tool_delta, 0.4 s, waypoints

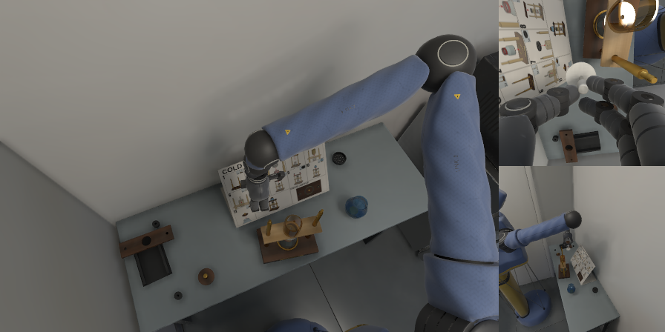R 11 998 390, -1 100 -2, 20 -2 -98, 2, tips 0 -14 176, 15 15 179, -15 7 177. Base. Camera 1342, -1 89 46, 100 1 0

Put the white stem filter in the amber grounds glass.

R579538490502501500498t500505498i500493498m500500500 B500501500
